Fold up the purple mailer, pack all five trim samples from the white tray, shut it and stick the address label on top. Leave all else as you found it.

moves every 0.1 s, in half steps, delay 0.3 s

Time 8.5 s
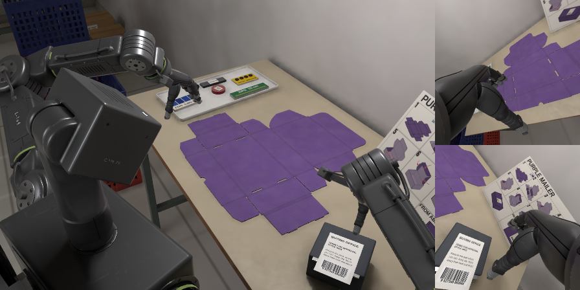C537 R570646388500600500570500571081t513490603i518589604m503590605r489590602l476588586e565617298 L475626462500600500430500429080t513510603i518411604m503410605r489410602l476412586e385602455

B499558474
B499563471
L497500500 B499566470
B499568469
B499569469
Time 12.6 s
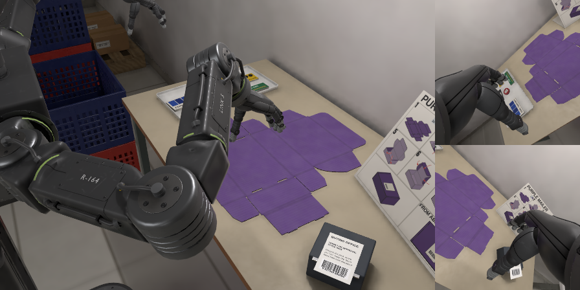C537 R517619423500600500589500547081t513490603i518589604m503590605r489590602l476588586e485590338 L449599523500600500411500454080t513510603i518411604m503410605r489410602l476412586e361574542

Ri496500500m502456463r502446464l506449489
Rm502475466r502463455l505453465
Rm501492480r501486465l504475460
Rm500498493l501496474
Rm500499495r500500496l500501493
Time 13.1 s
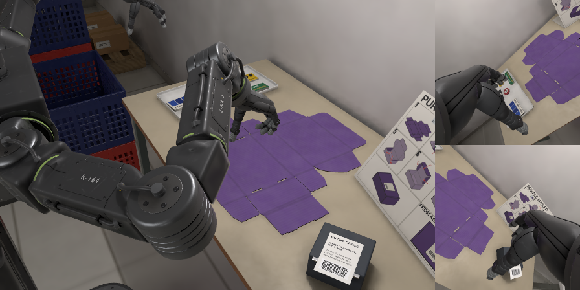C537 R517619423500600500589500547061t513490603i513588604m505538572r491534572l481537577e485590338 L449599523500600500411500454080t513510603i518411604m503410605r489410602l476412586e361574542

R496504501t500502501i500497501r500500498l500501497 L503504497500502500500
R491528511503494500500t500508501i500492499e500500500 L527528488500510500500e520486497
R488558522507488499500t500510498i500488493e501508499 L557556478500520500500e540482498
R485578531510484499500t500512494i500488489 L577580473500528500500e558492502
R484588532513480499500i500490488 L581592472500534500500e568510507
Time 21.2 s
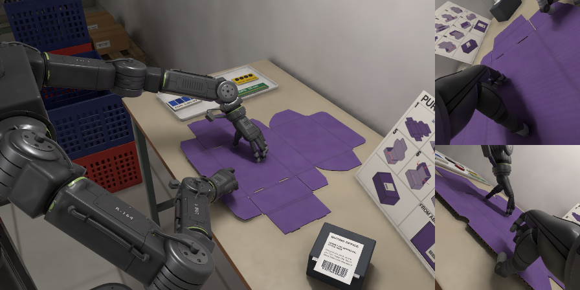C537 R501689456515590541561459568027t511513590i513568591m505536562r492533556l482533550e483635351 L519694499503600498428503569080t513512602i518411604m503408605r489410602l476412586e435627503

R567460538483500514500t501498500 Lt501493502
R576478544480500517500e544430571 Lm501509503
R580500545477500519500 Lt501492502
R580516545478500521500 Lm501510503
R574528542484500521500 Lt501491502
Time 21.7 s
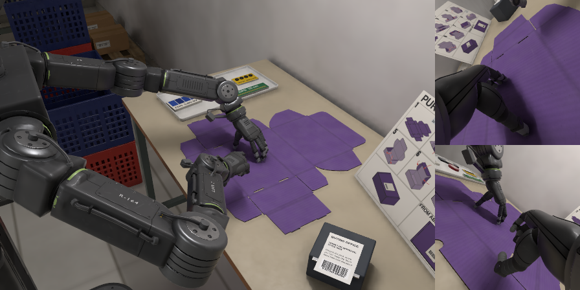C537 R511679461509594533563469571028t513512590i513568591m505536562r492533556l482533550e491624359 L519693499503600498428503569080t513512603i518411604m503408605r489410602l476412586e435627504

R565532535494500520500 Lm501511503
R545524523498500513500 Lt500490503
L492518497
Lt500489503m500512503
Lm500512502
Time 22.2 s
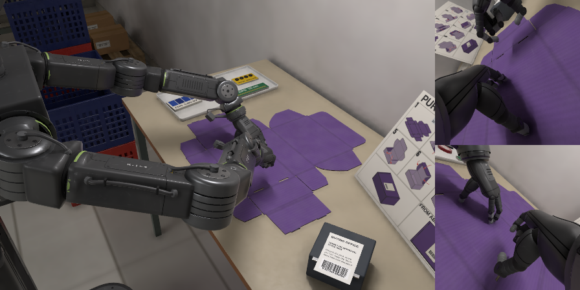C537 R526684469494597522566487574029t513511590i513568591m505536562r492533556l482533550e495615376 L519693499503600498428503569080t514512603i518411604m504408605r489410602l476412586e435627504

Lt500489502m500513502
hold
Lt500489502
R500502503 Lt499490502m501514502
R500504503 Lt499491502
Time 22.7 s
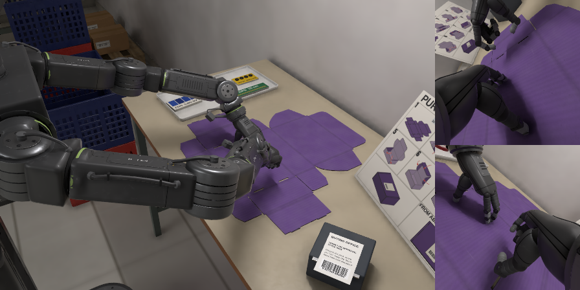C537 R528685470493597522566488574029t513511590i513568591m505536562r492533556l482533550e495615377 L519693499503600498428503569080t513511603i518411604m503408605r489410602l476412586e435627504

Lt499492502
Lt499493501m501515503
Lt499494501
Lt499495501m500516503
hold
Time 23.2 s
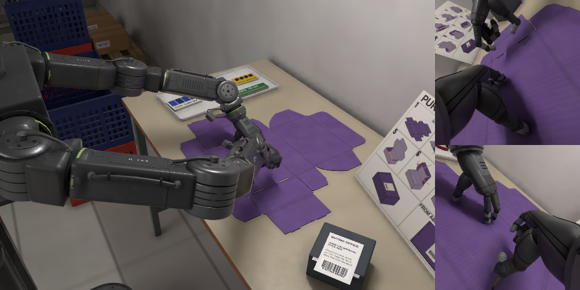C537 R528685470493597522566488574029t513511590i513568591m505536562r492533556l482533550e495616378 L519693499503600498428503569080t513511603i518411604m503409605r489410602l476412586e435627504

hold
Lt498495500m501517502
hold
Lm501517502
hold
Lm501517502
Lt499495501
Lm501518502
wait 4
Lm501518502
hold
hold
hold
Lm501519502
hold
hold
Lm501519503
hold
hold
hold
Lm501520502
hold
hold
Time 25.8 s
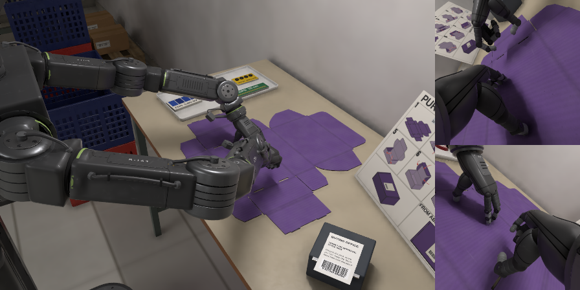C537 R528685470493597522566488574029t513511590i513568591m505536562r492533556l482533550e495616378 L519693499503600498428504569080t513511602i518411604m503410605r489410602l476412586e435627504

hold
R461510480
R420518458499498499500
R392518440499498496500
R386516437499498493500e480534416
R388520439499500493500 Lm501520501
R396526445497500494500
R427522462
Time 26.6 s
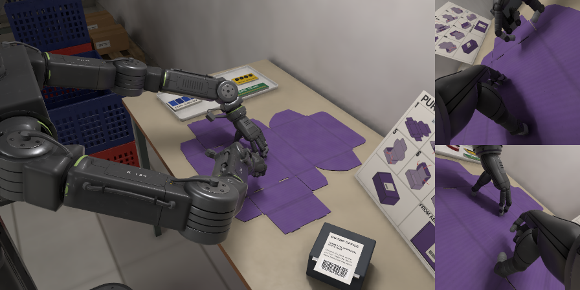C537 R512688461495597522566487574029t513511590i513568591m505536562r492533556l482533550e493621365 L519693499503600498428504569080t512511602i518411604m503410605r489410602l476412586e435627504

hold
Lt500495501
hold
R499502501
Lm502519502
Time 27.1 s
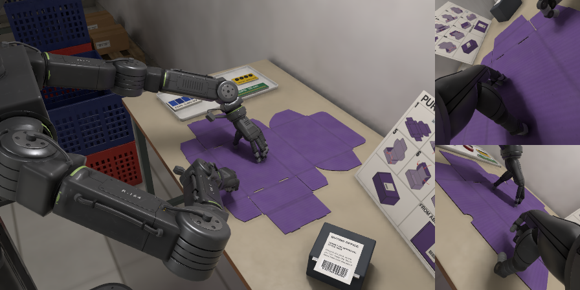C537 R499691454498598521565486574029t513511590i513568591m505536562r492533556l482533550e489626356 L520693498503600498428503569080t512511602i518411604m503411605r489410602l476412586e435627504

hold
hold
Lt500495501m502518502
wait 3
Lm501518502
R499502501
R499518501
R501536501
R503536503
R504522504
R504508504
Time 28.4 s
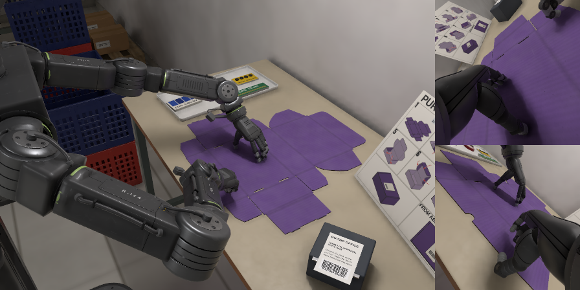C537 R498693453497598521565486575029t513511590i513568591m505536562r492533556l482533550e489628357 L520693499503600498428503569080t512511602i518411604m503411605r489410602l476412586e435627504

hold
Lt501496501
L490520501t502496501m502517502
Rt499500500
hold
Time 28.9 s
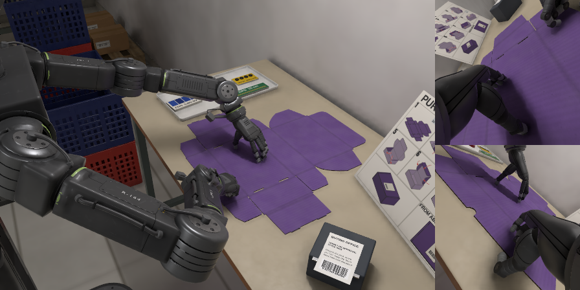C537 R499696454497598520565486575029t513511590i513568591m505536562r492533556l482533550e488629357 L519693499503600498428503569080t512511602i518411604m503411605r489410602l476412586e435627503

hold
Lt503496501
hold
Lm503517502
Rt498500500
Lt504496501
hold
hold
hold
hold
Lt504497501
hold
Lt505497501
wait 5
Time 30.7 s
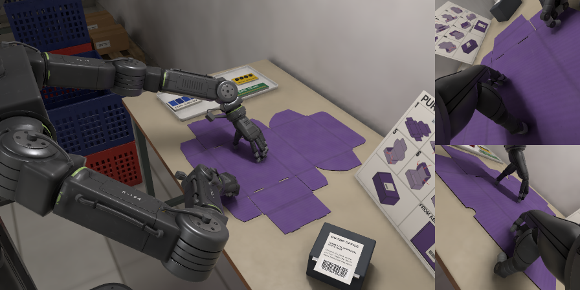C537 R499696454497598520565487575029t513511590i513568591m505536562r492533556l482533550e489629358 L519693499503600499428503569080t512510603i518411604m503411605r489410602l476412586e435627504

Lt505497501
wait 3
Lt506497501
Lm502516502
R506506503
R514506509
R520506512
R517506512
hold
Rt498502500 L492522500
R506508503
Rt497503500
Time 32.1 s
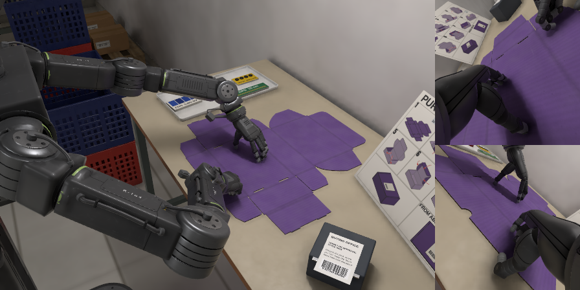C537 R501696455497598520565487575030t513509591i513568591m505536562r492533556l482533550e489628359 L519693499503600499428503569080t512510603i518411604m503411605r489410602l476412586e435627504

Rt497504500
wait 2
Rt497505499 Lt506497500m503515502
hold
Rt496506499
Lt508497501
hold
Lt507497501
Rt496506499 Lt506496501
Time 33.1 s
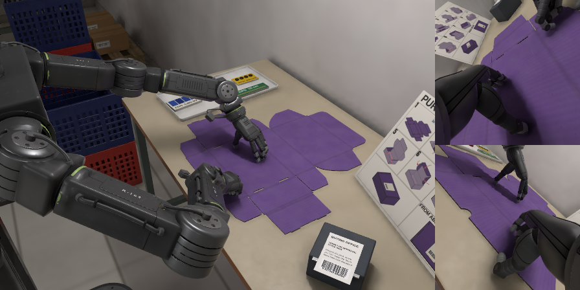C537 R501696455497598520565487575030t514510591i513568591m505536562r492533556l482533550e489629359 L519693499503600499428503569080t513510602i518411604m503411605r489410602l476412586e435627503

Lm503514502
hold
hold
hold
Rt496507498 Lt505497501
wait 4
Rt495506498 Lt505497500m503513502
Lm503513503
hold
hold
R510506507501498499500 Lt504497500
Lt503497500m503514502
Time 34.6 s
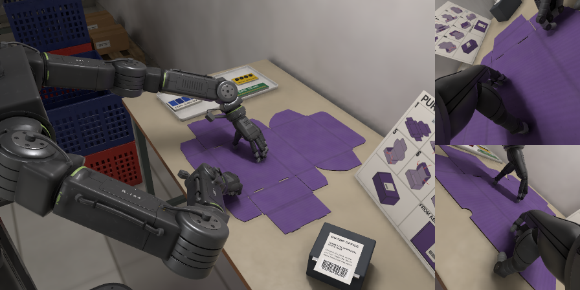C537 R501696455497598520565487575028t513511590i513568591m505536562r492533556l482533550e489629359 L519693499503600499428503569080t513510602i518411604m503410605r489410602l476412586e435627503

hold
hold
Lt503497501
R508506506504500496500t496505498
R510504504511500489500
R508500503521500482500t496504499e481530474
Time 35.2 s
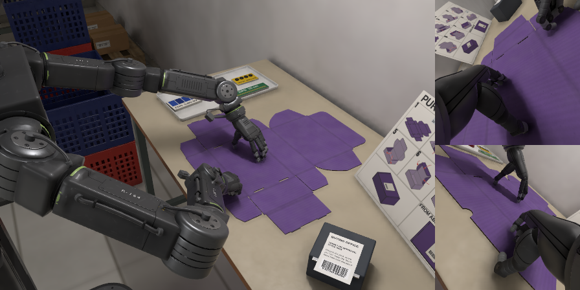C537 R501696455497598520565487575028t513511591i513568591m505536562r492533556l482533550e489629359 L519693499504600499427504569080t513510602i518411604m503410606r489410602l476412586e435627503

R508498503526498478500 Lm502511502
R506496503527498476500t497503499
R506496503524500479500t497503499 Lm501509501
R506496503519500485500t498502499 Lt502498500
R506496503510500490500 Lt501498500m501508501
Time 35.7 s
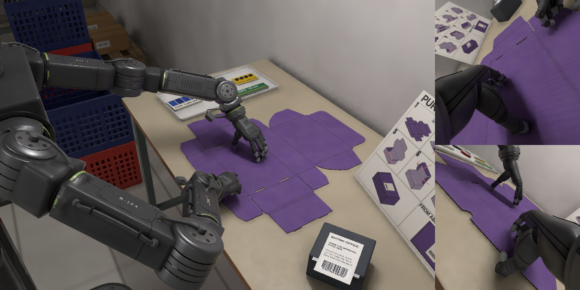C537 R501695455507594533562470572027t512512590i513568591m505536562r492533556l482533550e485634354 L519693499503600498428503569080t514509602i518411604m505413606r489410602l476412586e435627504

R506498503506500494500 Lm501508502
Lm501507502
Rt498502499
hold
Lm500506503
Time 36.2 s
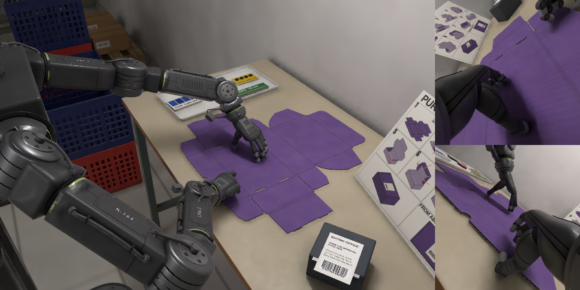C537 R501694455514590540560460569028t512512590i513568591m505536562r492533556l482533550e482638351 L519693499503600499428503569080t514509602i518411604m504413605r489410602l476412586e435627504

Rt499501499
Lm500505503
R504502504 Lt501498501
R504502504t499501500
Lm500504502
Lm500503502
L493522501
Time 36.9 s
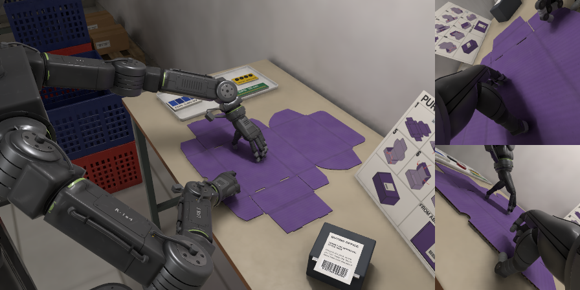C537 R502694455514590541560459569028t513511591i513568591m505536562r492533556l482533550e482638351 L519693499503600498428504569080t514509602i518411604m504413606r489410602l476412586e435627504

Lt500498500m500502501
hold
Lm499502501
Rt499501499
Lm499502502
Lm499501502
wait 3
Rt500501499 Lm499500501
hold
hold
Lm499499501
hold
L496520499m498499501
hold
Lt499499501
Lm498498501
Rt500501500
hold
R504500504 Lm499497500
R508496506500498500500 Lm499496500
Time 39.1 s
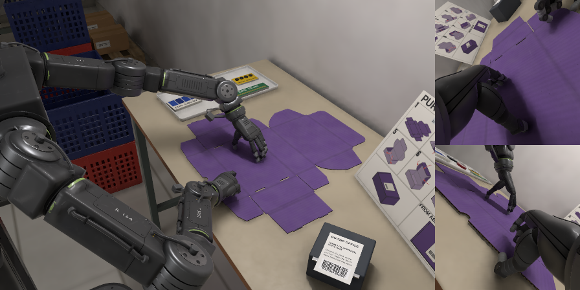C537 R502694455514590541560459569029t513511590i513568591m505536562r492533556l482533550e482638351 L519693499503600498428503569080t514508603i518411604m503412606r489410602l476412586e435627504

R511488506
R513476507501498499500
R513466510 L494520500t500498500m499496501
R514456512500500500500 Lm500498501
R518450513497500503500t499503498
R515460513 Lm501500501
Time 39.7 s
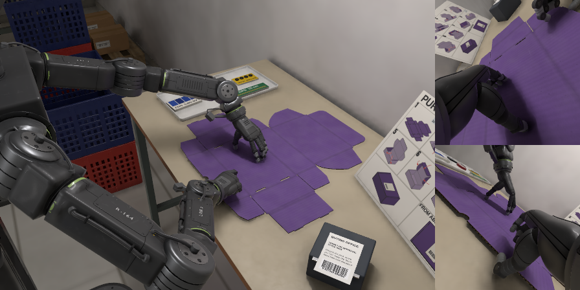C537 R503691455514590541559459570030t513510591i513568591m505536562r492533556l482533550e483636350 L519693499502600499428502569080t513508603i518411604m502409605r489410602l476412586e435627504

Lm501501501
Rt500504497
Lm501502501
Rt500503498
Lm502503501
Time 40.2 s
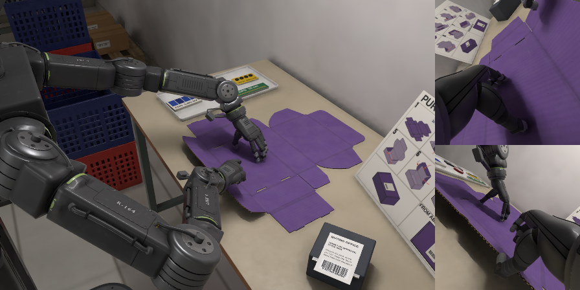C537 R505684457513591540559461570030t513510591i513568591m505536562r492533556l482533550e485632351 L519693499502600499428502569080t513508603i518411604m502408605r489410602l476412586e435627504

hold
Lm502504501
Rt500501499
Lm502505502
hold
Lm502506502
Rt500500499
Lm503506502
R518486513496500501500 Lm503507502
R541468525493498504500e529454530
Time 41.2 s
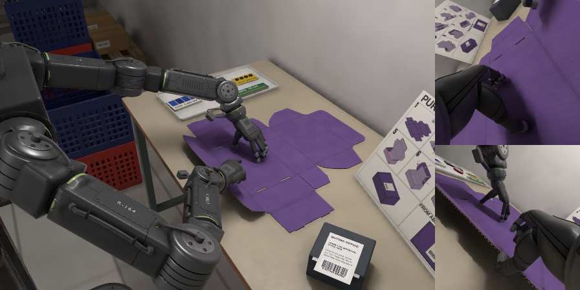C537 R505684457513591540559461570028t513512590i513568591m505536562r492533556l482533550e485632351 L519693499502600499427502569080t513508602i518411604m503408605r489410602l476412586e435627504

R564462538487498510500
R578472549481498515500 Lm502508502
R583490554477498519500 L493520501t502499500
R584510555474500519500 Lt504499500
R583534551480500519500t498502499 L494522497
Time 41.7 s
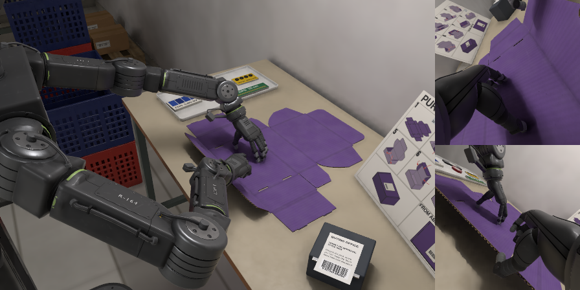C537 R512680460509593536560467573030t514510591i513568591m505536562r492533556l482533550e491622358 L519693499502600499427502569080t511508602i518411604m504409605r489410602l476412586e435627504

R577540548488498520500e511452615 Lt506499501
R557526533497500514500e503466586 Lt506498501
R537512518t497501499e499478551 L490520498
R518502507 L490520498m501506503
hold
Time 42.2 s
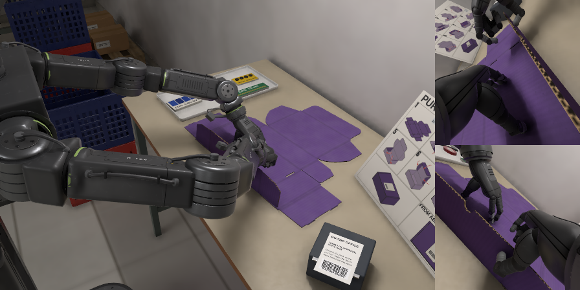C537 R527684470492597521562488577029t514511590i513568591m505536562r492533556l482533550e496610381 L519693499503600499428503569080t511509602i518411604m504411605r489410602l476412586e435627504

hold
hold
hold
hold
Lm501506502
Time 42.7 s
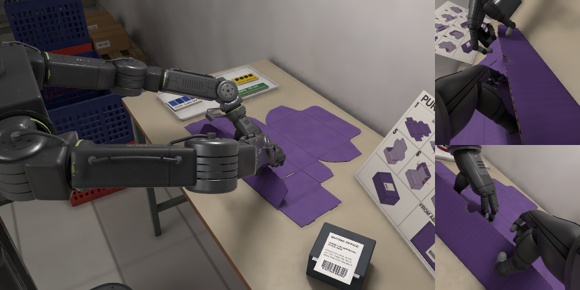C537 R530685472491597522563488577028t513511590i513568591m505536562r492533556l482533550e496609384 L519693499503600499428503569080t511508602i518411604m504410606r489410602l476412586e435627504

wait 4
Lm500506501
hold
hold
R490484493510490493500 L492506497
R479464484516482488500 L490492490
R474436470519482488500 L489490466500504503500t506499500m501506502
R467416460514490489500t498500500 L487490438501510501500t501501501
R443406458 L484494406500516500500t497503501m501502501e499492504
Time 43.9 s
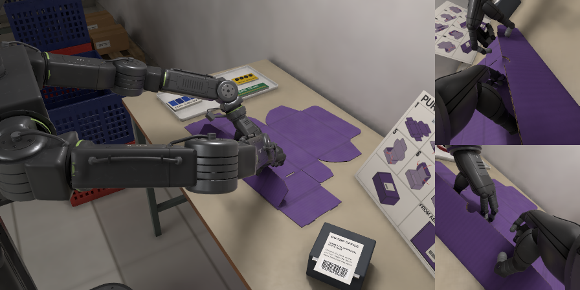C537 R530684471493597524561485578028t512512590i513568591m505536562r492533556l482533550e496609380 L519693499502600499428502569080t513508603i518411604m503410605r489410602l476412586e434627506

R421406462t500499500 L479496389500518500500m500497500
R423402455501496499500t502499500 L468498392499518501500m499495499
R440398444499494499500 L452498407499516501500t499500500
R469396427499492499500 L432500427500512500500
R497404417497488497500e470420426 L416500442499510499500m500499499
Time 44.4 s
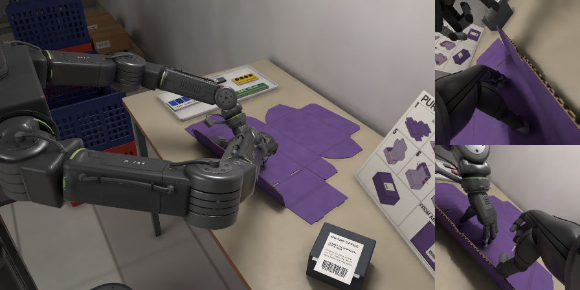C537 R520666464497595532555475580028t511512590i513568591m505536562r492533556l482533550e494605360 L517692483501600500434501575080t514510603i518411604m504414607r489410602l476412586e432625509

R528422409497484494500 L405500450497508500500e468476553
R552446407494480491500 L402500453499508501500e470474546
R569494422493472487500 L402500453499508501500m500499500e474472539
R570542443492466483500 L403500455499508501500
R557588473492462483500 L406500455499508501500
